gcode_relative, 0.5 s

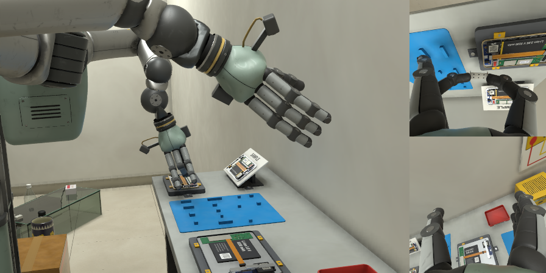R 440 -486 1189, 86 -9 -50, -29 -90 -33, 126, tips 0 -75 145, 23 74 147, 0 74 147, -23 74 147. L 406 151 913, 34 -8 -94, 30 96 2, 25, tips 0 24 129, 23 -89 140, 0 -19 130, -23 -90 139. Base. Camera 82 -1180 1298, 27 94 -20, 96 -28 -4

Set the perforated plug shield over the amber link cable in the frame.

T1 G91 G1 X0.0 Y0.3 Z0.1
T2 G91 G1 X5.2 Y51.5 Z-2.6 A-5.4 B8.9 C37.0 S10.5
